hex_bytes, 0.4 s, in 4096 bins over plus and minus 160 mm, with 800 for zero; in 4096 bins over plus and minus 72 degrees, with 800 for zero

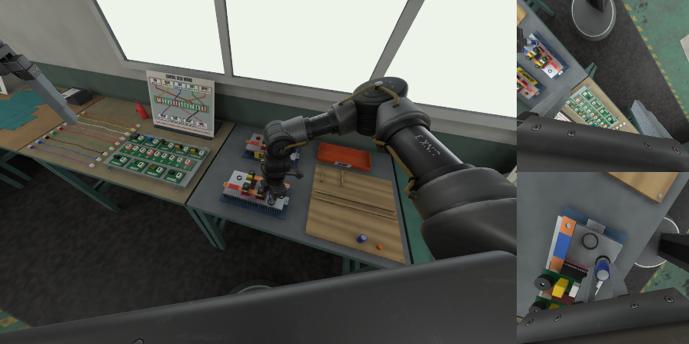R 54 606 349, 0 100 0, 34 0 -94, 23. L -366 171 227, 0 100 0, -94 0 -35, 110. Base. Camera 1533, 0 79 61, 100 0 0

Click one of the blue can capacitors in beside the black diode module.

8087FB80B800800800FF3800800800800800800000800800800
